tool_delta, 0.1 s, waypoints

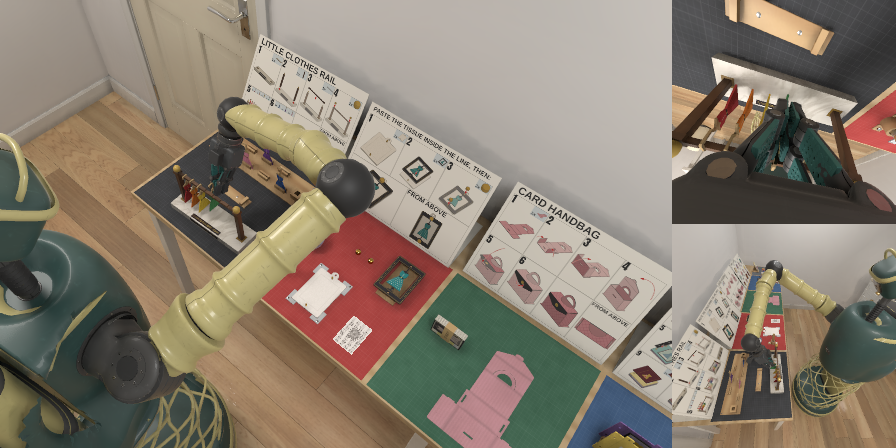R -277 1191 938, -25 91 -34, 80 0 -60, 2. Base. Camera 1310, 3 82 57, 100 -4 0

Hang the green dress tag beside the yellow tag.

R487500507500500501498 B500500500
